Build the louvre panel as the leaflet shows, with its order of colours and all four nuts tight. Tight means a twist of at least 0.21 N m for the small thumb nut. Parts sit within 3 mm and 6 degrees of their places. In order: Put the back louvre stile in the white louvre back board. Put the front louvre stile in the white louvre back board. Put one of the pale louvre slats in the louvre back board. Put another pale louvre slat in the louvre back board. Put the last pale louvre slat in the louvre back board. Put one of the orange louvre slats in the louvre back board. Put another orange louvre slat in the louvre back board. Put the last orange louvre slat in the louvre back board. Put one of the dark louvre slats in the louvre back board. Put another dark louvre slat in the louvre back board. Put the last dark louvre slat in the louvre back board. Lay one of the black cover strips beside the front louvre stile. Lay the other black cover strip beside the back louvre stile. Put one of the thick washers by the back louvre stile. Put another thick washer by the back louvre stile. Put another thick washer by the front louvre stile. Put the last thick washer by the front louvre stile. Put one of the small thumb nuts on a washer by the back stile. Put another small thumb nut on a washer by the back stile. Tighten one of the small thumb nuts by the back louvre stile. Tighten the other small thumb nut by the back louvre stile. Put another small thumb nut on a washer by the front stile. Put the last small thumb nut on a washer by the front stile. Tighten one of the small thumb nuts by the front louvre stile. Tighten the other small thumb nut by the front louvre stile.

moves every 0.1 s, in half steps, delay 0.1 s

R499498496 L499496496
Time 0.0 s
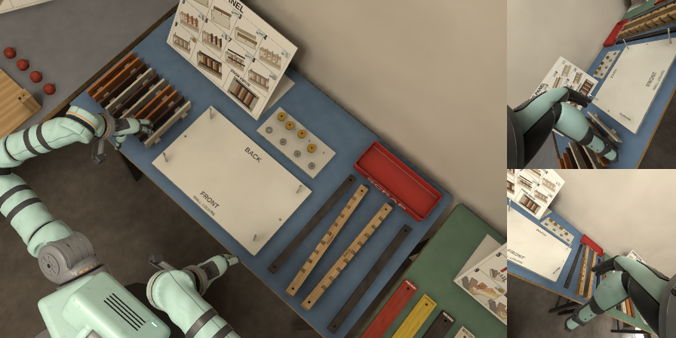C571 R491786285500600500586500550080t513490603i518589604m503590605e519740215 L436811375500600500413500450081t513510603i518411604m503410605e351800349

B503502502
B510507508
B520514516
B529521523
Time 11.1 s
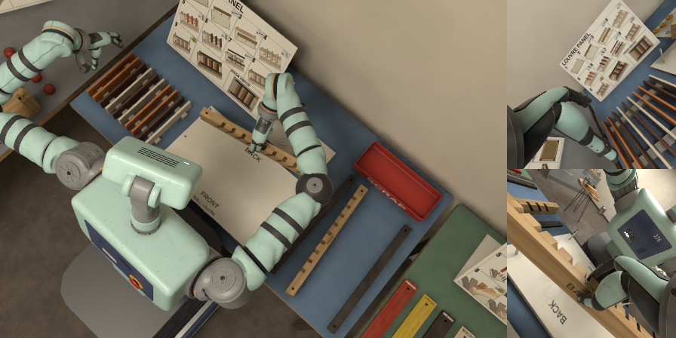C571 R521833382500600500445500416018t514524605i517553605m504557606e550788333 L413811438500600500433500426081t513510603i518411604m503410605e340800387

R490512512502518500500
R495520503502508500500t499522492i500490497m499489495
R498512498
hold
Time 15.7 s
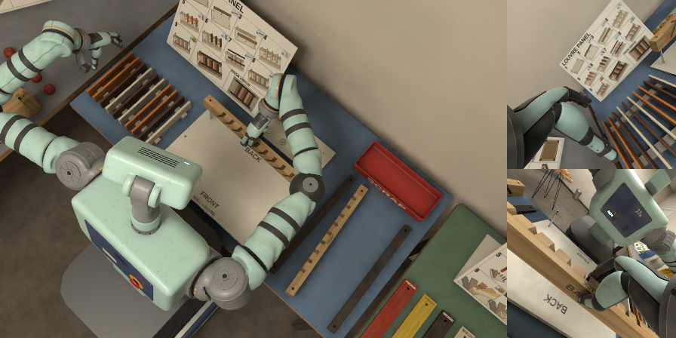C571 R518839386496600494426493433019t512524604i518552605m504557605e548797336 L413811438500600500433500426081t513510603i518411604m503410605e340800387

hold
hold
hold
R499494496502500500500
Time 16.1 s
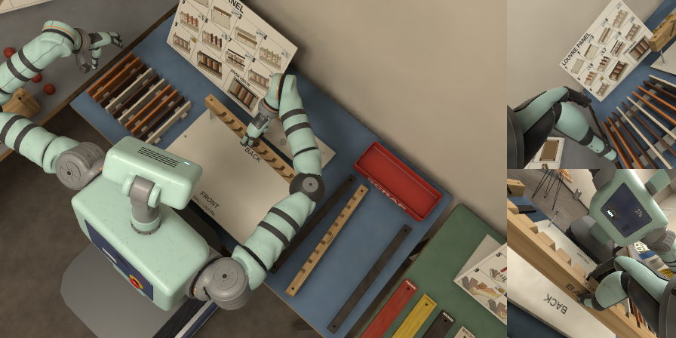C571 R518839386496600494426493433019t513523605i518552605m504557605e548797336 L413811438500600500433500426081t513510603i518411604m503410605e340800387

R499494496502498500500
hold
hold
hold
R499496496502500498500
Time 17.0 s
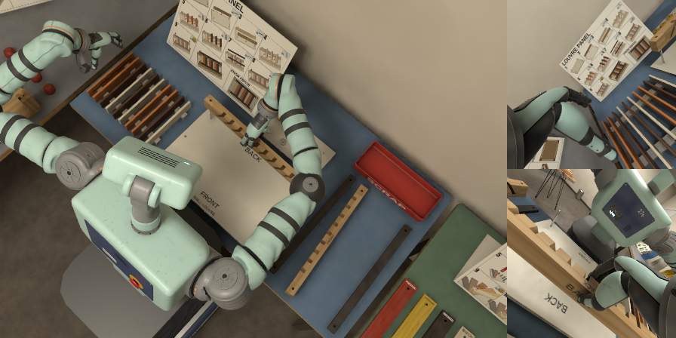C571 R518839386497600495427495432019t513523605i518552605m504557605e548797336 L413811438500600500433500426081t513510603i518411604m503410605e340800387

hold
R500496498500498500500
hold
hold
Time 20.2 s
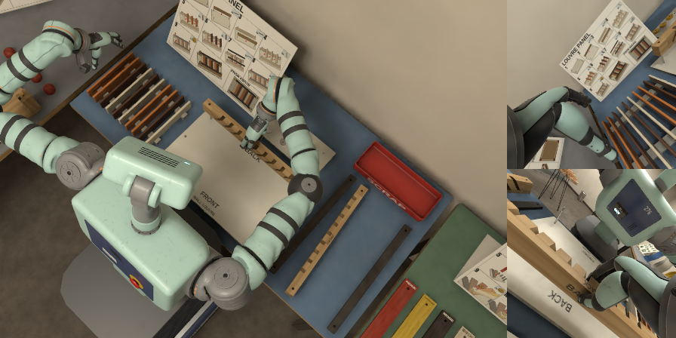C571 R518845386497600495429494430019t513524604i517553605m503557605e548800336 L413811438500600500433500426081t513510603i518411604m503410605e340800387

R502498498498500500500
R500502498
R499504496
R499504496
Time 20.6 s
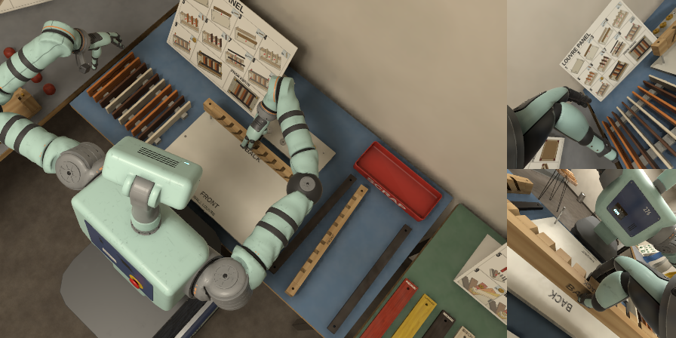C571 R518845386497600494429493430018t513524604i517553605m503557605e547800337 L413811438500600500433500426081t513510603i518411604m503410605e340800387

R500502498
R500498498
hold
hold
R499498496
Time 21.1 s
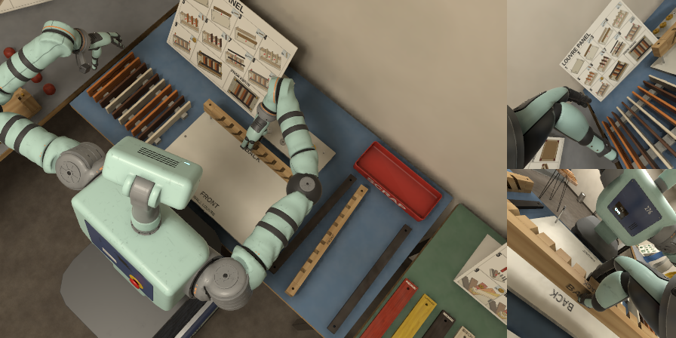C571 R518846386497600493429493430019t513524604i517553605m503557605e547801337 L413811438500600500433500426081t513510603i518411604m503410605e340800387

R499500496502500500500
R499502496502500498500
R499504496
R500512498
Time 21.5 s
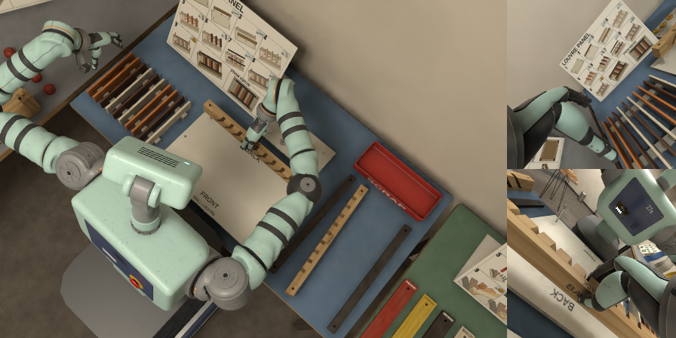C571 R518847386497600494429494429018t513524604i517553605m503557605e547802336 L413811438500600500433500426081t513510603i518411604m503410605e340800387

R500522498
R499528496
R499528496
R500526498
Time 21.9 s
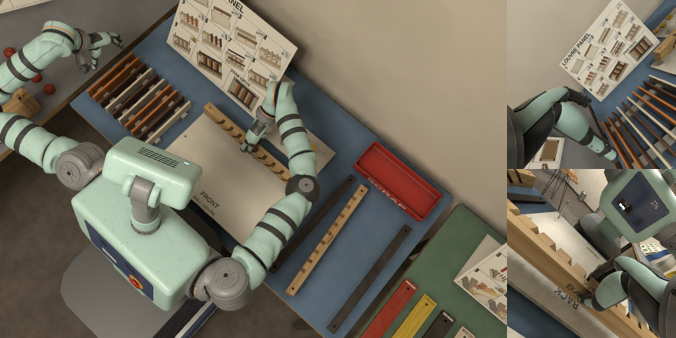C571 R518852386498600494429494430018t513524604i517553605m503557605e546805337 L413811438500600500433500426081t513510603i518411604m503410605e340800387

R499524496
R499520496
R500514498t500517494i500495498m501490496
Rt500506499i500498500m500497499
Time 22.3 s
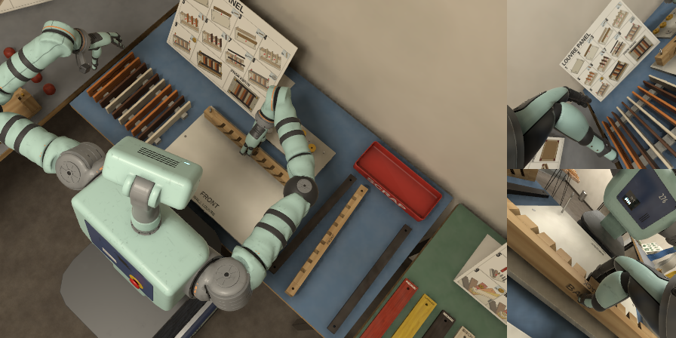C571 R518859386498600494429494429018t513524604i517553605m503557605e546808337 L413811438500600500433500426081t513510603i518411604m503410605e340800387

Rt500499500i500501500m500501500
Rt500499500
Rt500499500i500503500m500502500
Rt500498500i500503500m500502500
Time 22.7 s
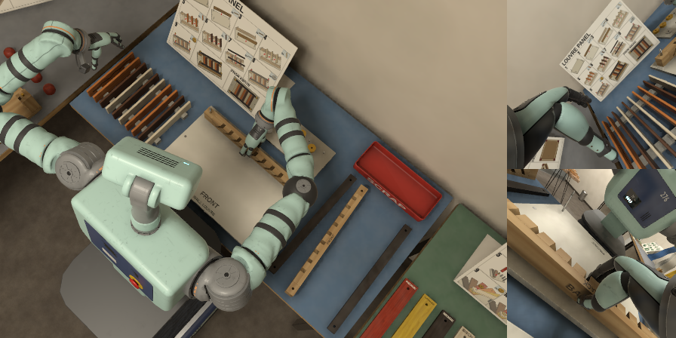C571 R518860386498600494429494430022t513521605i517554605m503559605e545809337 L413811438500600500433500426081t513510603i518411604m503410605e340800387

Rt500494500i500507500m500506500
Rt500493500i500509500m500506500
Rt500495500m500504500
Rt500498500i500503500m500499500
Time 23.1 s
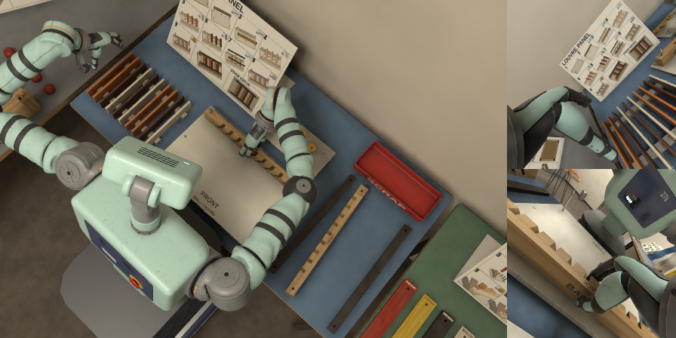C571 R518860386498600494429494430034t513516605i517562605m503564605e545809337 L413811438500600500433500426081t513510603i518411604m503410605e340800387

Rm500498500
hold
hold
R502480498502500500500
R501460496504498499500
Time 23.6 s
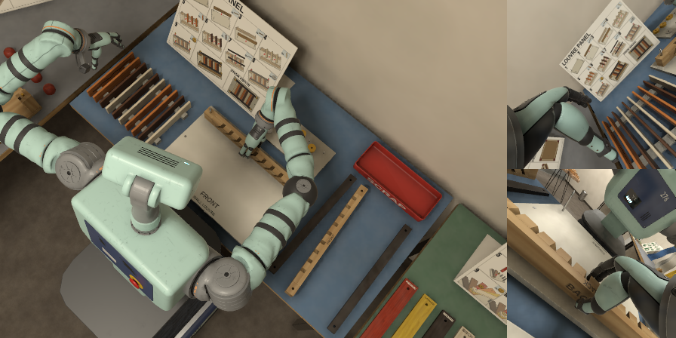C571 R518859386498600494429494430035t513515605i517563605m503563605e545809337 L413811438500600500433500426081t513510603i518411604m503410605e340800387

R504434489505496497500
R511414482507490496500
R528424459506474499500
R544448438504458501500
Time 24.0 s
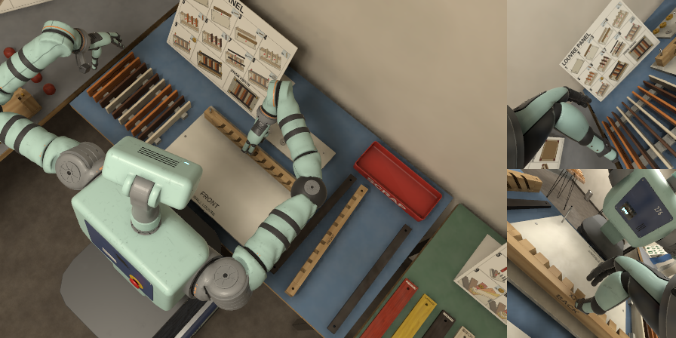C571 R520845384500600499434500425035t513515605i517563605m503563605e550800334 L413811438500600500433500426081t513510603i518411604m503410605e340800387

R558472425502448500500
R565490417498444500500e537450450
R566498415496442501500e534456446
R566500415498440498500
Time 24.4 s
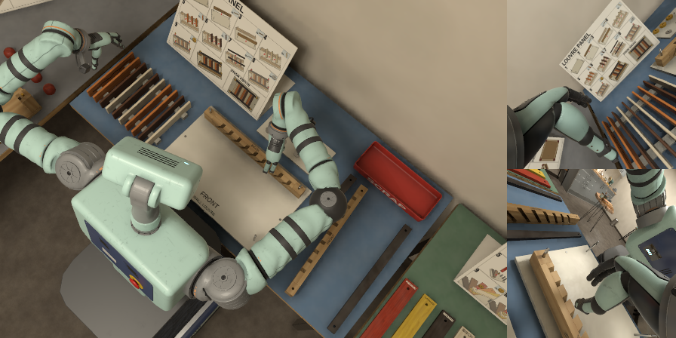C571 R533840367500600501468501405035t513515605i517563605m503563605e559788324 L413811438500600500433500426081t513510603i518411604m503410605e340800387

R564498415498440498500
R566498413498440500500
R566498415498440500500
R566498415498440498500
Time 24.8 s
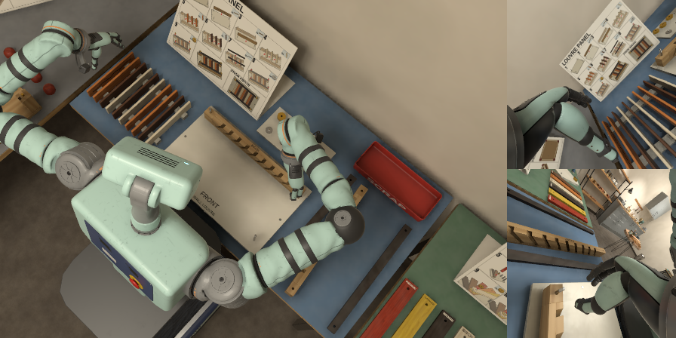C571 R548840349499600501514501401035t513515605i517563605m503563605e566777309 L413811438500600500433500426081t513510603i518411604m503410605e340800387

R566498415498440498500
R568498415498442498500
R568500415498442498500
R563506418500442500500
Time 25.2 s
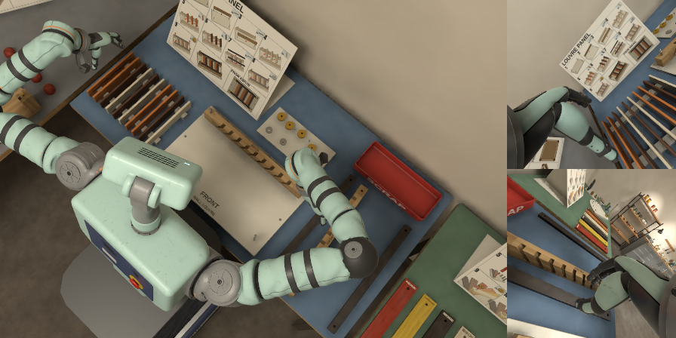C571 R563840331500600501556501417035t513515605i517563605m503563605e569769289 L413811438500600500433500426081t513510603i518411604m503410605e340800387

R550528433500452500500
R537546450498466498500
R523548473498482498500
R508538490
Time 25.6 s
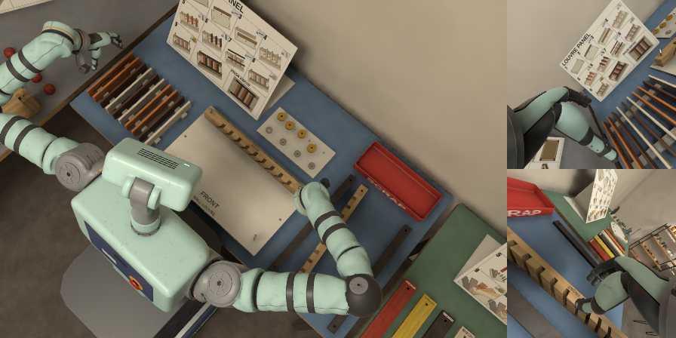C571 R573847318499600500579501439035t513515605i517563605m503563605e570769270 L413811437500600500433500426081t513510603i518411604m503410605e340800387

R501520496500498498500
hold
hold
hold
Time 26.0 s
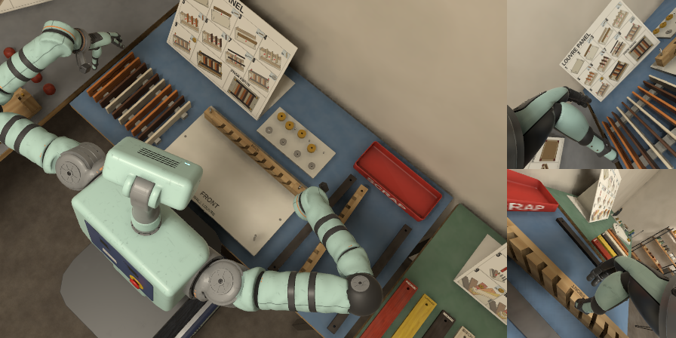C571 R573851318500600500580500440035t513515605i517563605m503563605e571772270 L413811438500600500433500426081t513510603i518411604m503410605e340800387

R500512498
R500528498
R498536498
R497540496
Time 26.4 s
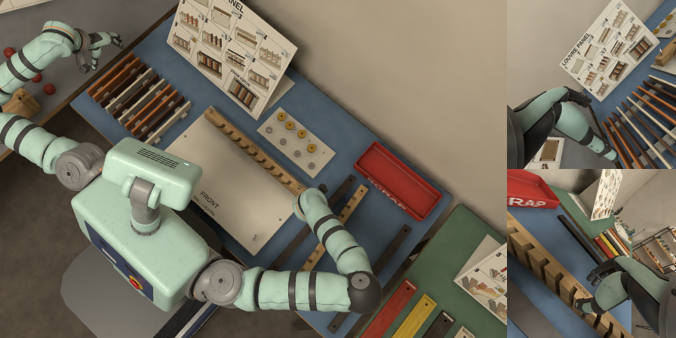C571 R573856318500600500580500440035t513515605i517563605m503563605e571773271 L413811438500600500433500426081t513510603i518411604m503410605e340800387

R499536496
R500526498502502500500
R500512498
R500502498
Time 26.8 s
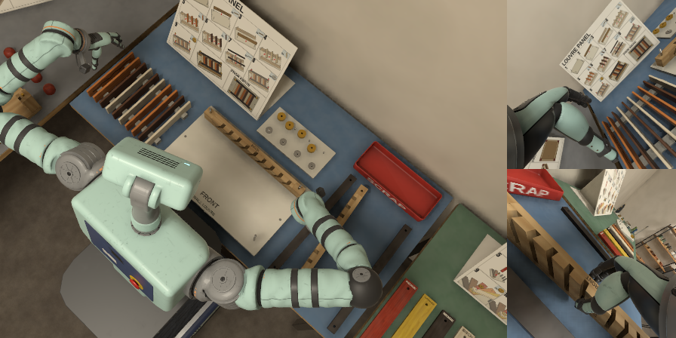C571 R573863318500600500579500439035t513515605i517563605m503563605e573778274 L413811438500600500433500426081t513510603i518411604m503410605e340800387

hold
Rt500503500i500498500m500497500
Rt500505500i500496500m500495500
Rt500505500m500495500
Rt500505500i500496500m500495500
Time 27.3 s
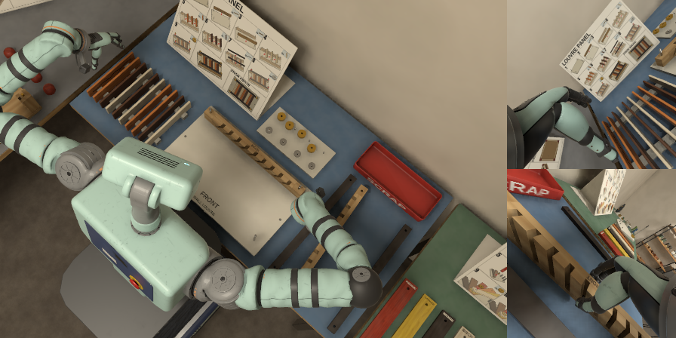C571 R573864318500600500579500439030t513518605i517561605m503560605e573778274 L413811438500600500433500426081t513510603i518411604m503410605e340800387

Rt500505500i500496500m500495500
Rt500505500m501500500
Rt500505500i500496501m500501500
Rt500501499i500501500m500498499
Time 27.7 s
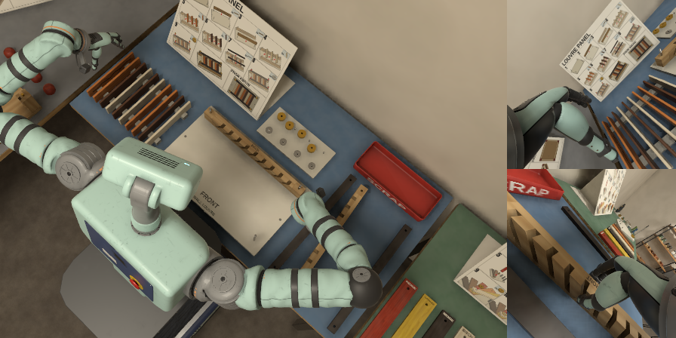C571 R573864318500600500579500439022t513522605i517557605m504557606e573778274 L413811438500600500433500426081t513510603i518411604m503410605e340800387

Rt500509498i500495499m500495499
Rt501517494i500489496m500492497
Rt502523492i500485495m500491497
hold
Rm501491497
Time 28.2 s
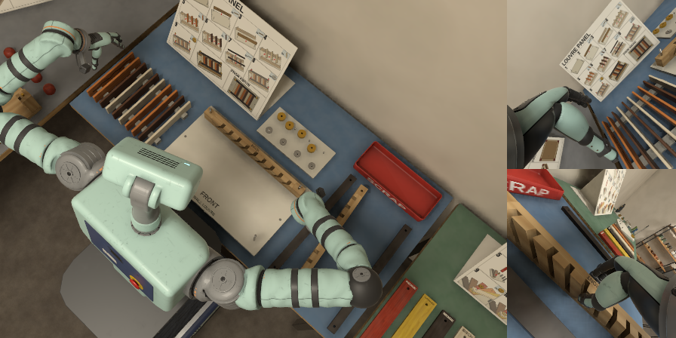C571 R573864318500600500579500439018t513525604i518556605m503556605e573778274 L413811438500600500433500426081t513510603i518411604m503410605e340800387

hold
hold
Rm500491497
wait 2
R498496500
hold
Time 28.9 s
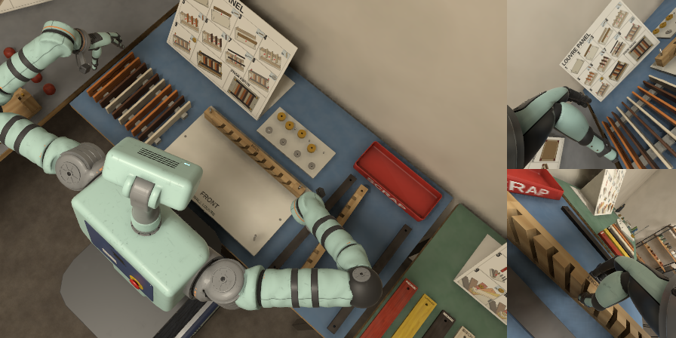C571 R573864318500600500579500439018t513525604i518556605m504556605e573778274 L413811438500600500433500426081t513510603i518411604m503410605e340800387

hold
hold
R500480498
R500460498
R499432496
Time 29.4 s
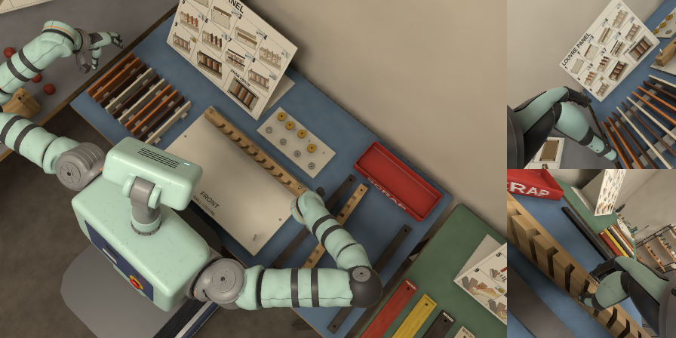C571 R573863318500600500579500439018t513525604i518556605m504556605e573777274 L413811438500600500433500426081t513510603i518411604m503410605e340800387

R497406496
R487398505500504500500
R472402514498512500500
R452424526498522502500
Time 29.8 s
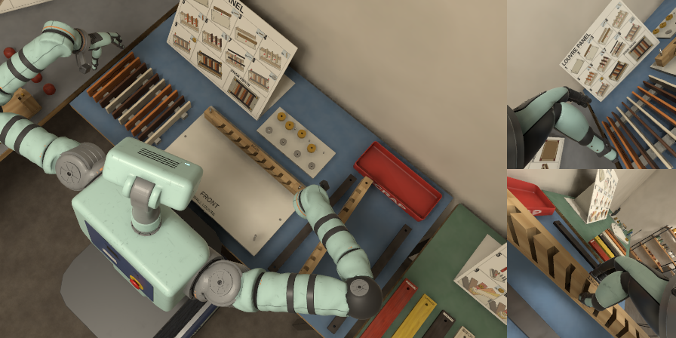C571 R572844318500600501579500438018t513526604i518556605m504556606e569768268 L413811437500600500433500426081t513510603i518411604m503410605e340800387

R434450536498532502500
R425474542498536500500
R423488544500536500500
R423496542500536500500
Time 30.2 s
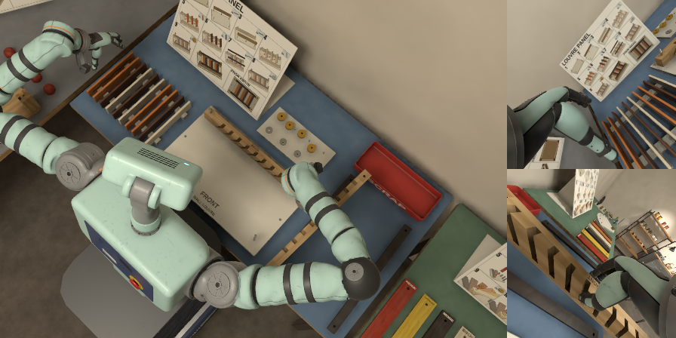C571 R559833326500600500564500423017t513526604i518556605m504556606e568763280 L413811438500600500433500426081t513510603i518411604m503410605e340800387

R424498538500538502500
R433498532500538502500
R444496526500536502500e500534551
R460496516500530502500
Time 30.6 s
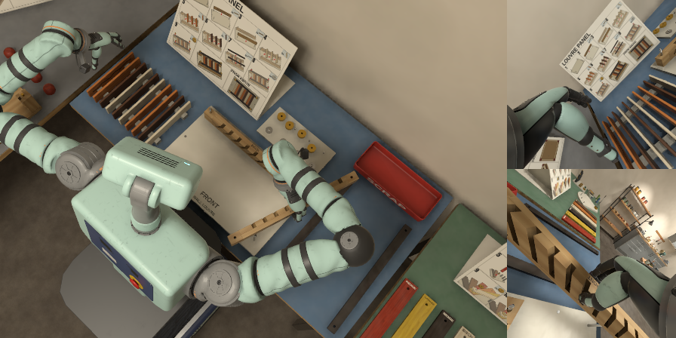C571 R543833335500600500540500408017t513526604i518556605m504556606e567767297 L413811438500600500433500426081t513510603i518411604m503410605e340800387

R473498510500526500500t503519493i499486495m500490496
R469500506500528500500
R459498508500532502500
R449496510500534502500
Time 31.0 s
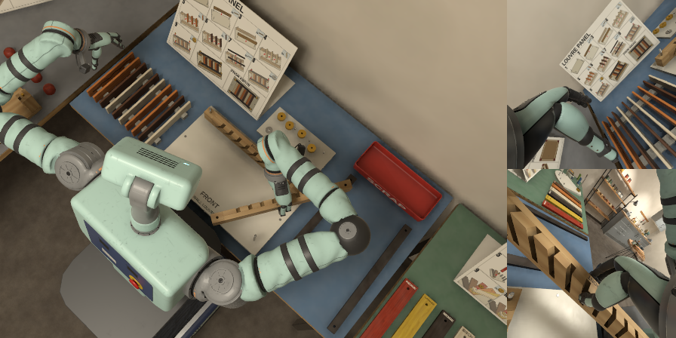C571 R535833338500600500518500402017t513526604i518555605m503556606e567773303 L413811438500600500433500426081t513510603i518411604m503410605e340800387

R437496511500536500500
R431496512500536500500
R429498512502536502500
R427498511502536502500
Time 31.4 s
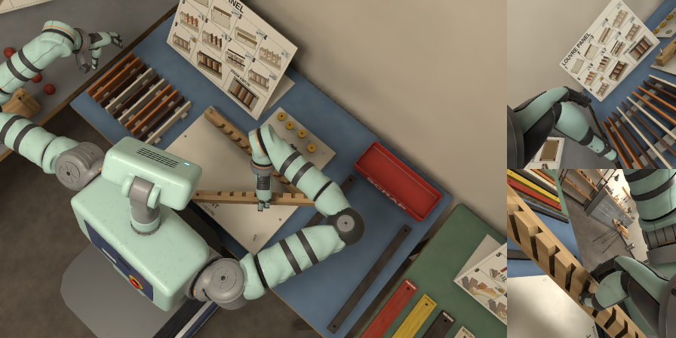C571 R522832341501600500491500400017t513526604i518556605m503556606e567783310 L413811438500600500433500426081t513510603i518411604m503410605e340800387

R427496511500536502500
R429496512500538502500
R429498512500538502500e477570537
R427498511500536502500
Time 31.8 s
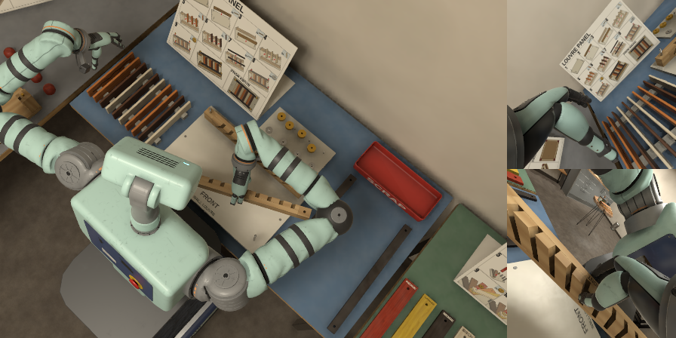C571 R506832344501600500464501407017t513526604i518556605m503556606e563796318 L413811438500600500433500426081t513510603i518411604m503410605e340800387

R427498511500536502500
R433498512500534502500
R441500510500530502500
R460512504500520502500
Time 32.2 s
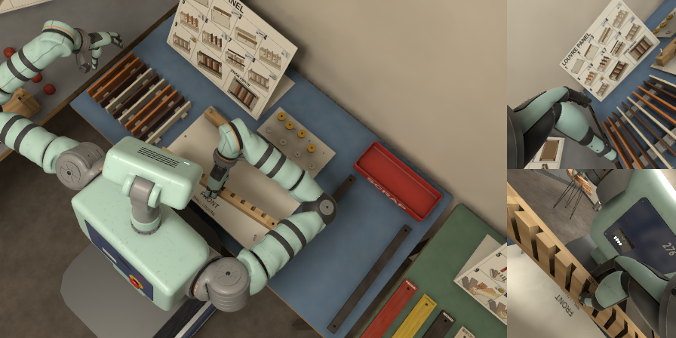C571 R490833347501600500440500420017t513526604i518556605m503556606e556809326 L413811438500600500433500426081t513510603i518411604m503410605e340800387

R482520500500510502500
R493514497
hold
R500496498
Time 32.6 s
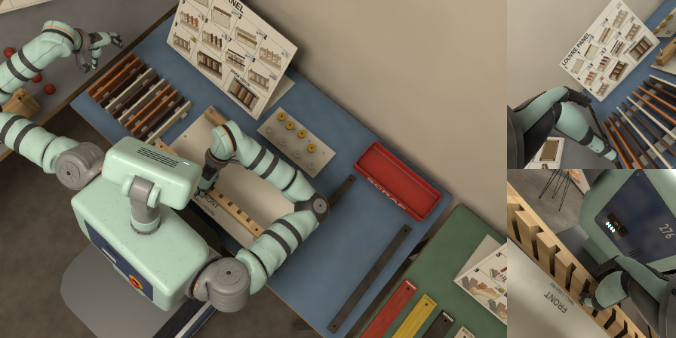C571 R485836348500600500433500426017t513526604i518556605m503556606e554815328 L413811438500600500433500426081t513510603i518411604m503410605e340800387

hold
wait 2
R501498496
R501500496500500502500
R500500498501500504500
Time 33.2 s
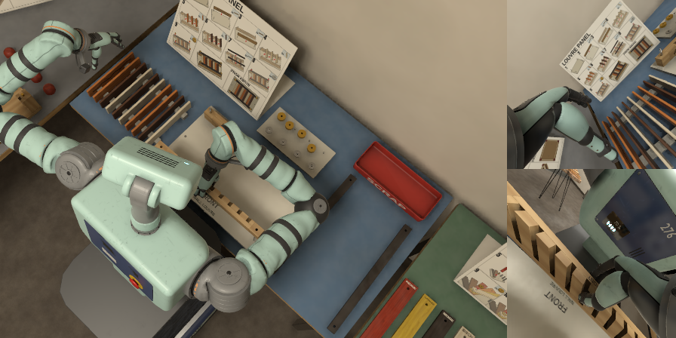C571 R485837348499600500433500426017t513526604i518556605m503556606e554815328 L413811438500600500433500426081t513510603i518411604m503410605e340800387

R500500498501500504500
R501500496501500504500
R501500496501500504500
R502500498501500504500
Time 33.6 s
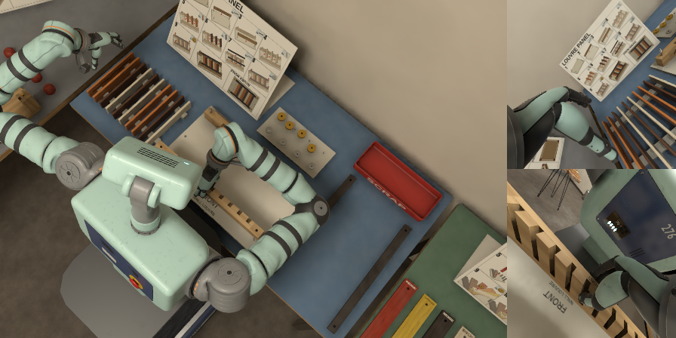C571 R484837348497600500433498426017t513526604i518556605m503556606e554816327 L413811438500600500433500426081t513510603i518411604m503410605e340800387

R502500498501500504500
R500500498501502504500
R499500496
R501500496500500502500
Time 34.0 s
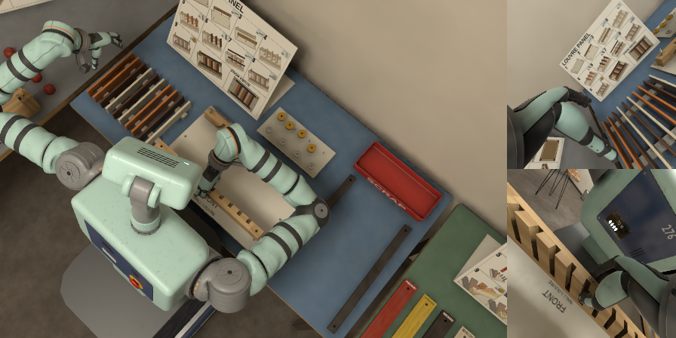C571 R484839348493600500432496426017t513526604i518556605m503556606e555818325 L413811438500600500433500426081t513510603i518411604m503410605e340800387

R502500498501500504500
hold
hold
hold
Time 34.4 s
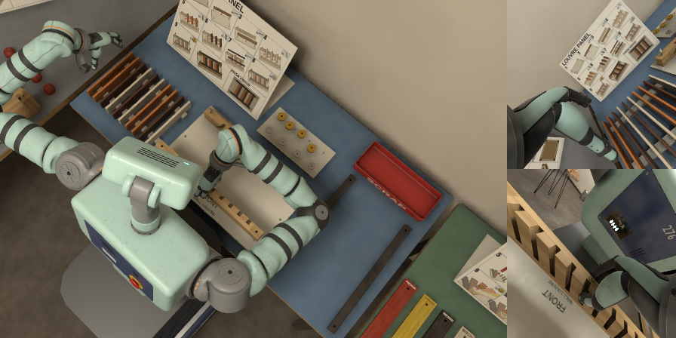C571 R485839348492600501432495426017t513526604i518556605m503556606e555819324 L413811438500600500433500426081t513510603i518411604m503410605e340800387

hold
R499496496
hold
R501498496
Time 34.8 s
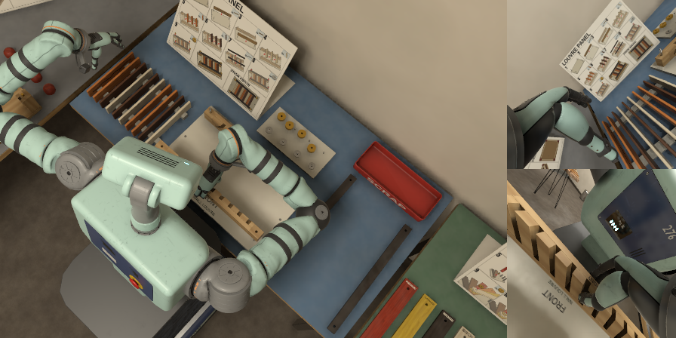C571 R485839348492600501432495426017t513526604i518556605m503556606e555819324 L413811438500600500433500426081t513510603i518411604m503410605e340800387

hold
R499496496
Rt502518494i499485495m501489496
hold
hold
